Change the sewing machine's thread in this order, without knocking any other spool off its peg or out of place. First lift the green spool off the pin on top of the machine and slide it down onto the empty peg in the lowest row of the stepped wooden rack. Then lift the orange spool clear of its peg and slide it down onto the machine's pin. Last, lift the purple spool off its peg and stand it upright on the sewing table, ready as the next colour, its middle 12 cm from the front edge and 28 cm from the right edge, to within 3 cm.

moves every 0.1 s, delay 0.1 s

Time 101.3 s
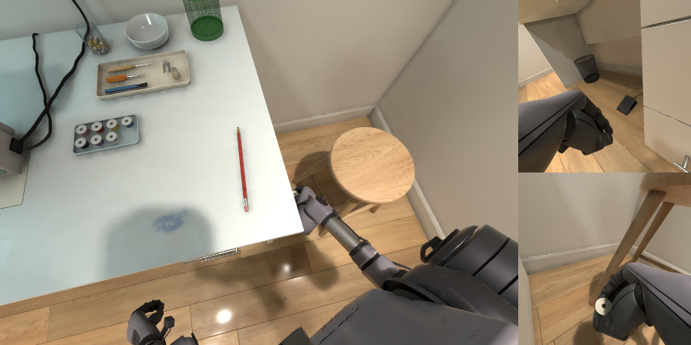C568 R536730315469591529568500574022t514526624i522562625m505564625r488543555l472540551e585647229 L420694218507595531597500477000t515458624i521447625m505450625r488459561l473461555e497635139 E465569

R500480500e500479501 L500481500e500479500
R500479500e500479500 L500479500e500479500
R500479500t503511497e500479500 L500479500e500479500
R500479500e501479500 L500478500e500479500
R500479500e501479500 L500479500e500479500
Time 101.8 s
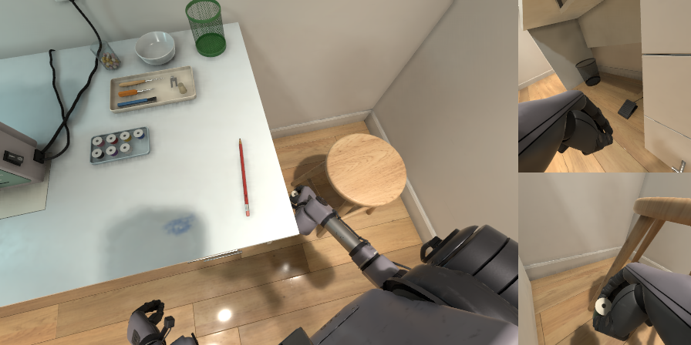C568 R536730314469591529568500574022t515527624i522563625m505564625r488543555l472540551e585647229 L420694218507595531597500477000t515458624i521447625m505450625r488459561l473461555e497636139 E465569

R500479500e500479500 L500480500e500479500
R500481500t501510498e500480501 L500481500e500479500
R500480500e500479500 L500479500e500479500
R500480500e500479500 L500479500e500479500
R500478500e501479500 L500478500e500479500
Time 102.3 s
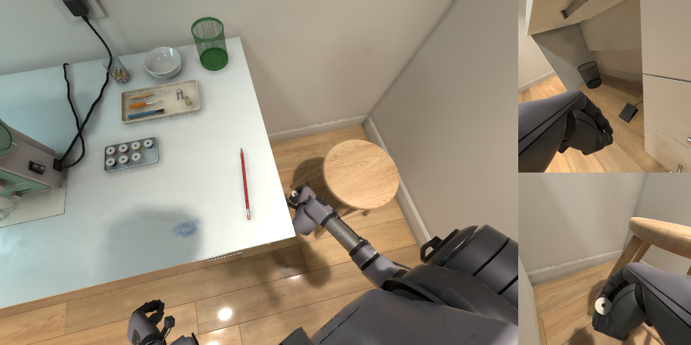C568 R536730315469591529568500574022t515526624i522563625m505564625r488543555l472540551e585647229 L420694218507595531597500477000t515458624i521447625m505450625r488459561l473461555e497635139 E465569

R500480500e500480500 L500481500e500480500
R500479500e501479500 L500480500e500479500
R500479500e500479500 L500479500e500479500
R500480500e501480500 L500479500e500480500
R500480500e501480500 L500480500e500480500
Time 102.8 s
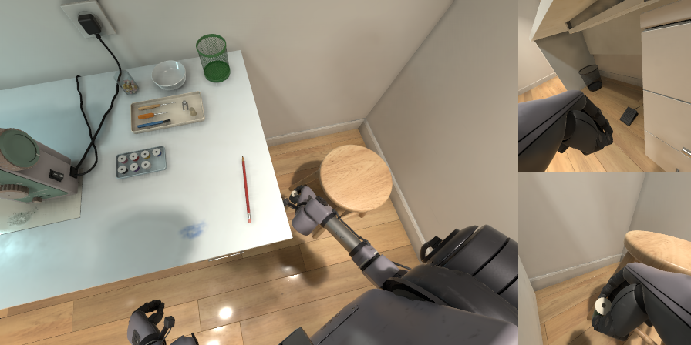C568 R536730315469591529568500574022t515526624i522563625m505564625r488543555l472540551e585647229 L420694218507595531597500477000t515458624i521447625m505450625r488459561l473461555e497636139 E465569

R500480500t500510498e500479501 L500480500e500479500
R500480500e500479501 L500480500e500479500
R500480500e500480500 L500480500e500480500
R500478500e501479500 L500479500e500479500
R500480500e500479501 L500480500e500479500
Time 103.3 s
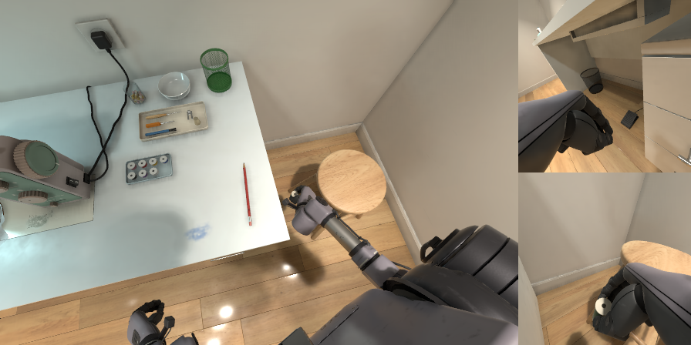C568 R536730314469591529568500574022t514526624i522563625m505564625r488543555l472540551e585648229 L420694218507595531597500477000t515458624i521447625m505450625r488459561l473461555e497637139 E465569

R500479500e500479501 L500479500e500479500
R499480500e500480500 L500480500e500480500
R500483500t501512497e499481501 L500482500e500480500
R500486500m500495498e498481502 L500486500e500481501
R500489500t502512497i499493498e499486501 L500490500e500486501
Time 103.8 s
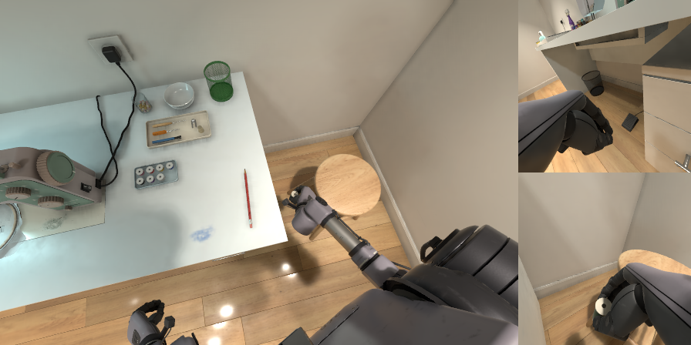C568 R536731314469591529568500574022t514527624i522563625m505564625r488543555l472540551e584648229 L420695218507595530597500477000t515458624i521447625m505450625r488459561l473461555e496637139 E465569

R500493500e500492501 L500493500e500492500
Rt502512497
hold
hold
hold
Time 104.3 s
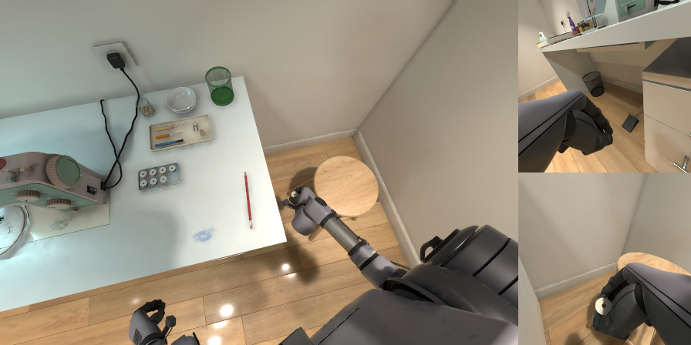C568 R536732315469591529568500574021t514527624i522563625m505564625r488543555l472540551e584648229 L420696218507595531597500477000t515458624i521447625m505450625r488459561l473461555e496637139 E465569

R500499500 L500499500
R500497500 L500497500
R500494500e500493501 L500493500e500494500
R500490500e500488501 L500490500e500488501
R499486500e500485501 L500487501e500485501
R499484500e500484500 L500484501e500484500
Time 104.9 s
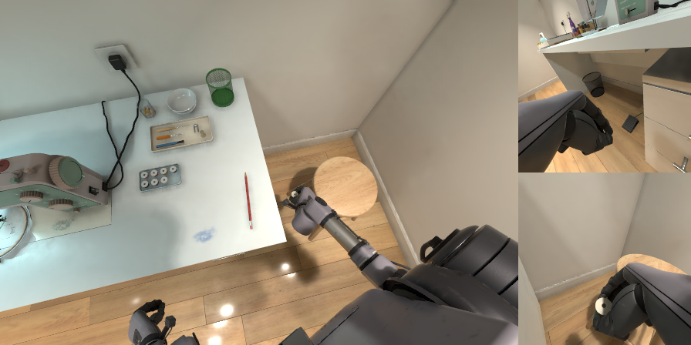C568 R536732314469591529568500574021t514527624i522563625m505564625r488543555l472540551e584648229 L420696218507595531597500477000t515458624i521447625m505450625r488459561l473461555e496637139 E465569

R500481500e501481500 L500480500e500481500
R500477500e502479500 L500477500e500479499
R500474500e503478499 L500474500e500478499
R500475500e503478500 L500475500e501479499
R500478500e502479500 L500478500e500479500
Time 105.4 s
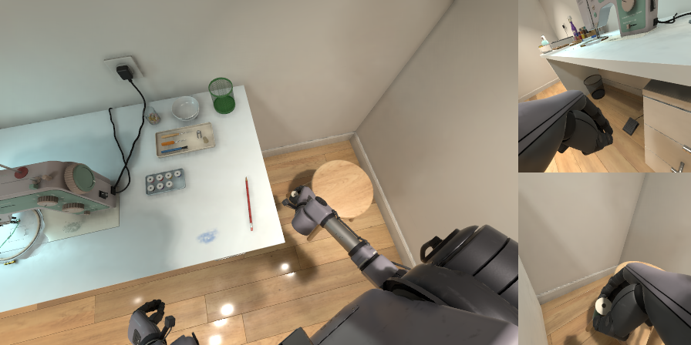C568 R536730314469591529568500574021t514527624i522563625m505564625r488543555l472540551e585648229 L420694218507595531597500477000t515458624i521447625m505450625r488459561l473461555e497637139 E465569

R500479500e501479500 L500480500e500480500
R500479500e501479500 L500479500e500479500
R500481500e500480501 L500481500e500480500
R500480500e501480501 L500480500e500480500
R500480500e500480501 L500480500e500480500
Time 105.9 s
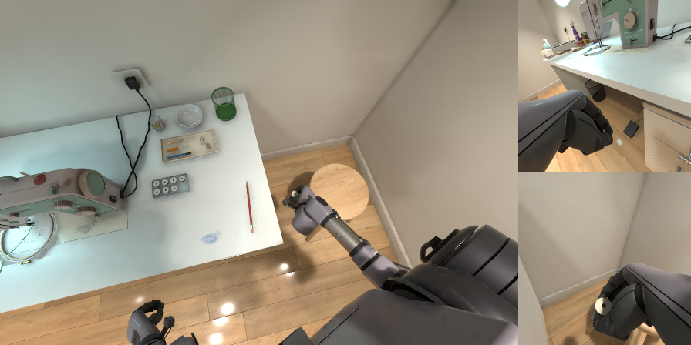C568 R536730314469591529568500574021t514527624i522563625m505564625r488543555l472540551e585647229 L420694218507595531597500477000t515458624i521447625m505450625r488459561l473461555e497636139 E465569

R500480500e501480501 L500480500e500480500
R500480500e501480501 L500480500e500480500
R500481500e501480501 L500481500e500480500
R500480500e500479501 L500480500e500479500
R500479500e501479500 L500479500e500479500
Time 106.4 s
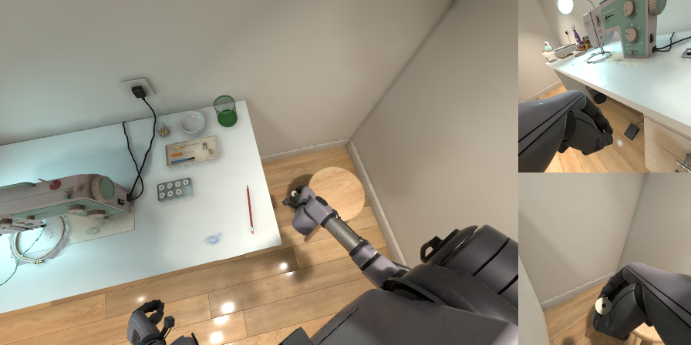C568 R536730314469591529568500574021t514527624i522563625m505564625r488543555l472540551e585647229 L420694218507595531597500477000t515458624i521447625m505450625r488459561l473461555e497635139 E465569

R500479500e501480500 L500480500e500480500
R500480500e501480500 L500480500e500480500
R500481500e500480501 L500481500e500480500
R500481500e500479501 L500480500e500479500
R500479500e501479500 L500478500e500479500
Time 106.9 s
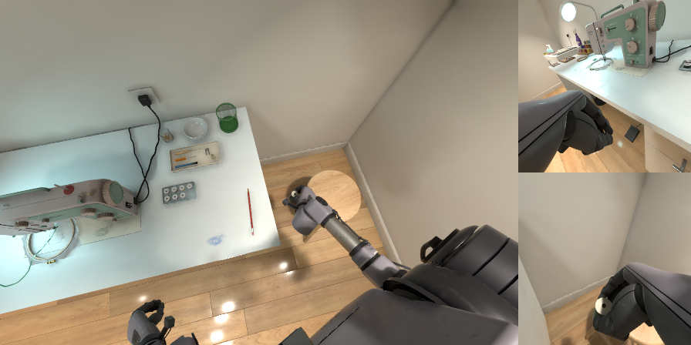C568 R536730315469591529568500574021t514527624i522563625m505564625r488543555l472540551e585647229 L420694218507595531597500477000t515458624i521447625m505450625r488459561l473461555e497635139 E465569

R500479500e501479500 L500479500e500480500
R500480500e501480500 L500481500e500480500
R500479500e501480500 L500480500e500480500
R500479500e501480500 L500479500e500479500
R500480500e501480501 L500480500e500480500
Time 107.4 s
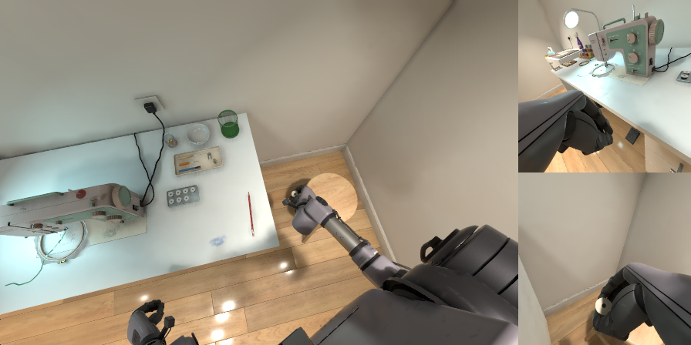C568 R536730315469591529568500574021t514527624i522563625m505564625r488543555l472540551e585648229 L420694218507595531597500477000t515458624i521447625m505450625r489459561l473461555e497637139 E465569

R500481500e500480501 L500481500e500480500
R500480500e500480501 L500480500e500479500
R500481500e500480500 L500480500e500479500
R500478500e501479500 L500478500e500479500
R500480500e500480500 L500480500e500480500
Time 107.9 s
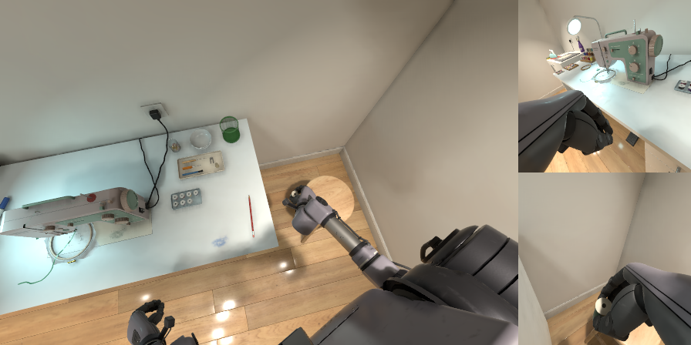C568 R536730314469591529568500574021t514527624i522563625m505564625r488543555l472540551e585647229 L420694218507595531597500477000t515458624i521447625m505450625r488459561l473461555e497636139 E465569

R500480500e500480501 L500481500e500480500
R500480500e500480500 L500480500e500480500
R500480500e501480500 L500479500e500480500
R500480500e500480501 L500480500e500480500
R500481500e500480501 L500482500e500480500
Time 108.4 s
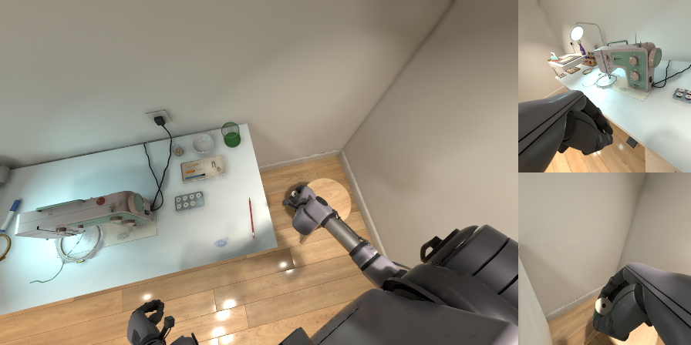C568 R536730314469591529568500574021t514527624i522563625m505564625r488543555l472540551e585647229 L420694218507595531597500477000t515458624i521447625m505450625r488459561l473461555e497636139 E465569

R500482500e499479501 L500482500e500479500
R500485500e498480502 L500485500e500479501
R499488500e498485501 L500488500e500485500
R499492500e500492501 L500492500e500491500
Re501496500 L500496500e500496500
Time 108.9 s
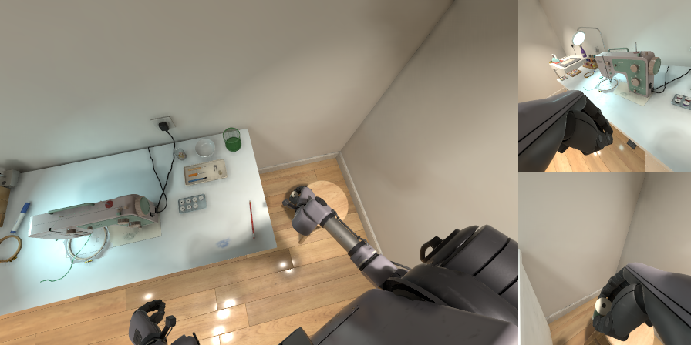C568 R536732315469591529568500574021t514527624i522563625m505564625r488543555l472540551e584648229 L420696218507595531597500477000t515458624i521447625m505450625r488459561l473461555e496637139 E465569

L500498500
R500499500
hold
hold
hold
B500502500
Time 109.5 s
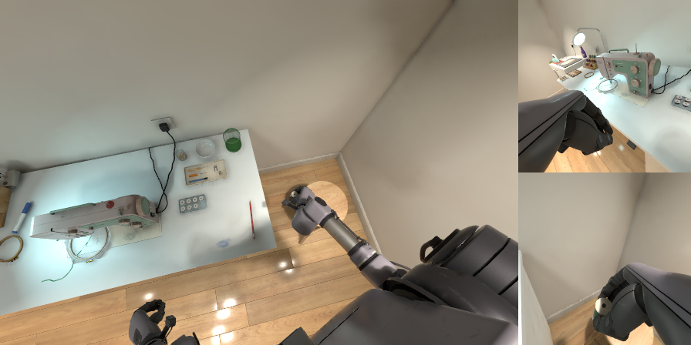C568 R536732314469591529568500574021t514527624i522563625m505564625r488543555l472540551e584648229 L420696218507595531597500477000t515458624i521447625m505450625r488459561l473461555e496637139 E465569

B502508500
B504517500
Rt502512497i499492498m500494497 B506526500
B507534500
B509542500
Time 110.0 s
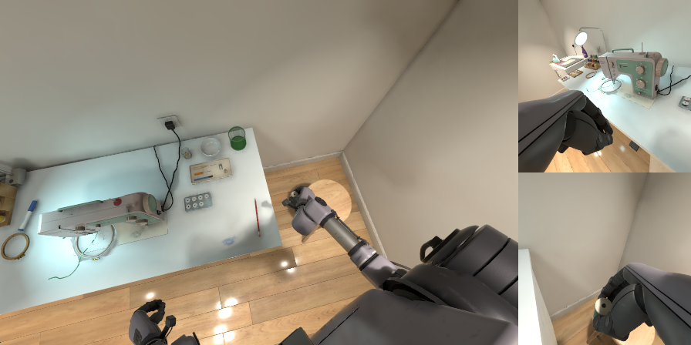C568 R537732315469591529568500574021t515527624i522562626m505563625r488543555l472540551e584648229 L420696218507595531597500477000t515458624i521447625m505450625r488459561l473461555e496637139 E465569

B511549500
B512555500
B512559500
B513563500
B515566500
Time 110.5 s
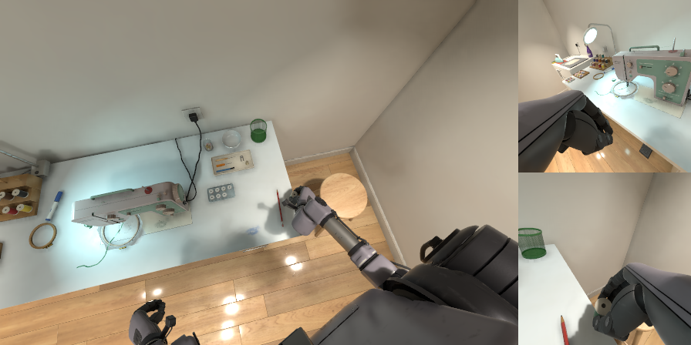C568 R537732314469591529568500574021t515526624i522562626m505563625r488543555l472540551e584648229 L420696218507595531597500477000t515458624i521447625m505450625r488459561l473461555e496637139 E465569

B515567499
B514567499
B514566500
B514565500
B513561500
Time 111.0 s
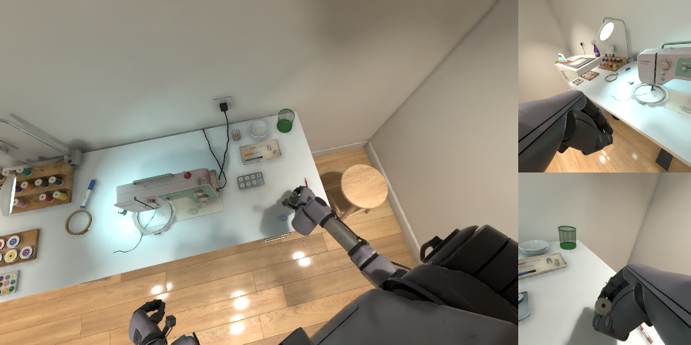C568 R536732314469591529568500574021t515526624i522562626m505563625r488543555l472540551e584648229 L420696218507595531597500477000t515458624i521447625m505450625r488459561l473461555e496637139 E465569

B512557500
B511551500
B510544500
B508536500
B506529500
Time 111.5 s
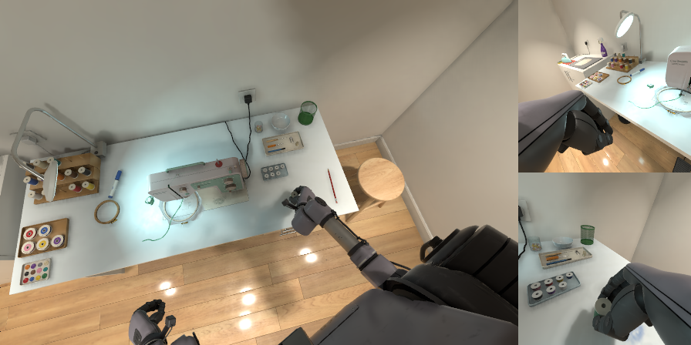C568 R536732314469591529568500574021t515526624i522562626m505563625r488543555l472540551e584648229 L420696218507595531597500477000t515458624i521447625m505450625r488459561l473461555e496637139 E465569

B505521500
B503512500
hold
hold
hold
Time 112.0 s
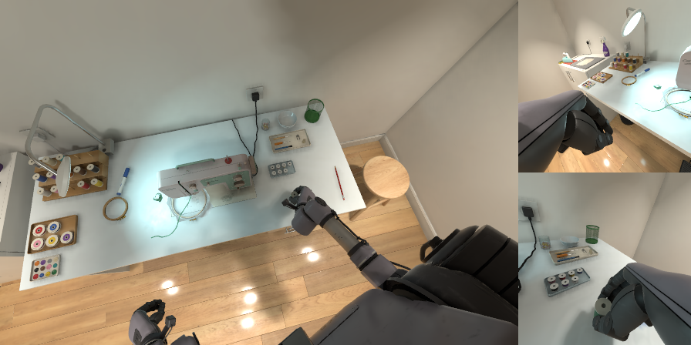C568 R536732314469591529568500574021t515526624i522562626m505563625r488543555l472540551e584648229 L420696218507595531597500477000t515458624i521447625m505450625r488459561l473461555e496637139 E465569

hold
hold
R500502500 L500502500
R500507500m500496498e500507500 L500507500e500507500
R500514500e500515500 L500514500e500515500
R500517500e501519499 L500517500e500519500
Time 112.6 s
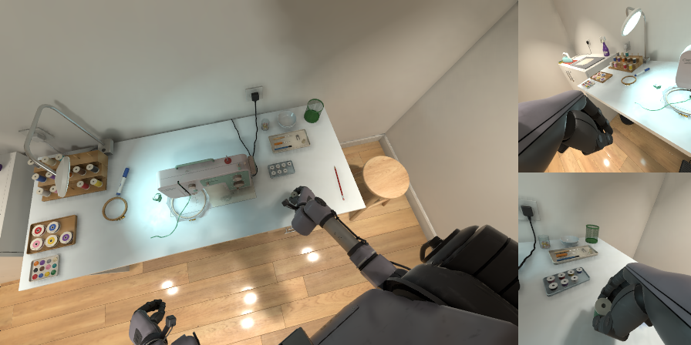C568 R536732315469591529568500574021t515526624i522562626m505564624r488543555l472540551e584650229 L420696218507595531597500477000t515458624i521447625m505450625r488459561l473461555e496638139 E465569

R500513500e501515500 L500513500e500515500
L500507500
hold
Rt501510498i500493498m500496499 L500500500
R500501500
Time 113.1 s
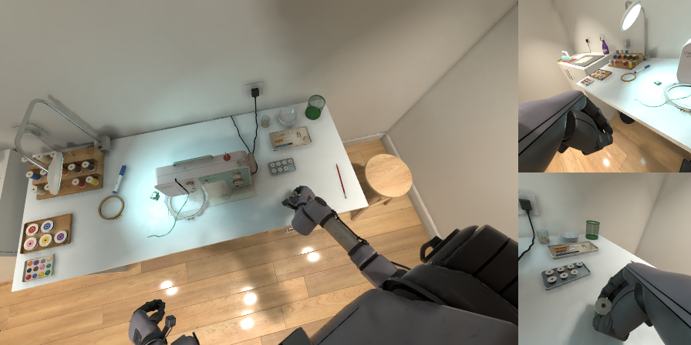C568 R536732314469591529568500574021t515526624i522562626m505564624r488543555l472540551e584648229 L420696218507595531597500477000t515458624i521447625m505450625r488459561l473461555e496637139 E465569

hold
hold
R500502500
R500505500499500501500
R500506500
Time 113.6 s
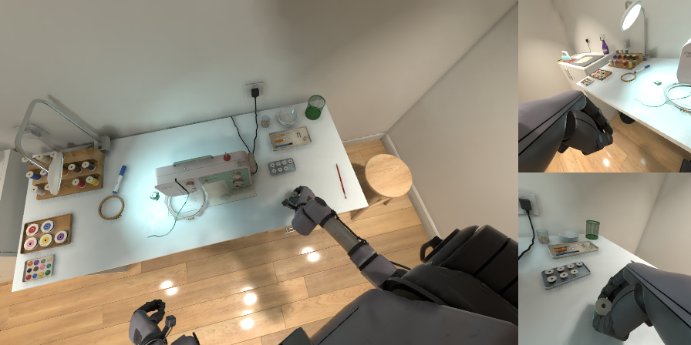C568 R536732314469591529568500574022t514526624i522562626m505564625r488543555l472540551e584649230 L420696218507595531597500477000t515458624i521447625m505450625r488459561l473461555e496637139 E465569

R501505501499500500500
R500505500
R500506500
R500505500
R500499499t501512497
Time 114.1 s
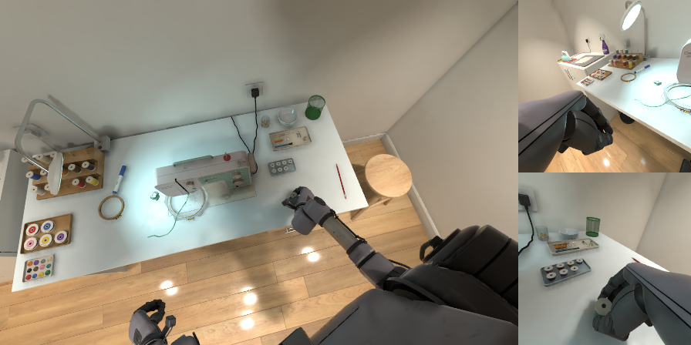C568 R536735315468591528568501574021t515526624i522561625m505563624r488543555l472540551e583649231 L420696218507595531597500477000t515458624i521447625m505450625r488459561l473461555e496637139 E465569

hold
hold
hold
hold
hold
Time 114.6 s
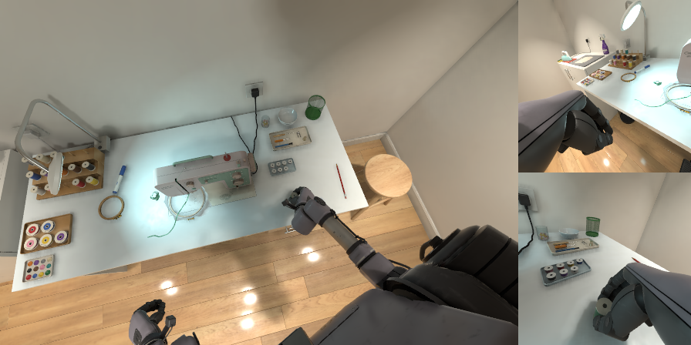C568 R536735314468591527568501574021t514527624i522561625m505564625r488543555l472540551e583649230 L420696218507595531597500477000t515458624i521447625m505450625r488459561l473461555e496637139 E465569

R501500500t501506499i500496499m500498499
Rt500501500i500499500m500499500
Rt500499500i500501500m500501500
hold
Rt500499500i500501500m500501500
Ri500501500m500501500
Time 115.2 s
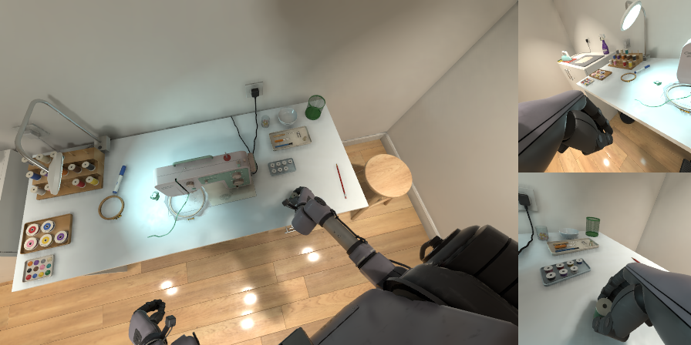C568 R537735314468591527568501574025t514525624i522563626m505565625r488543555l472540551e583649230 L420696218507595531597500477000t515458624i521447625m505450625r488459561l473461555e496637139 E465569

Rt500496500i500505500m500505500
Ri501508500r500498504l500499504
Rt501498500m500504500r500499505l501498505
Rt501500500r500499505l501498506
Rt501501500r500499505l500499505
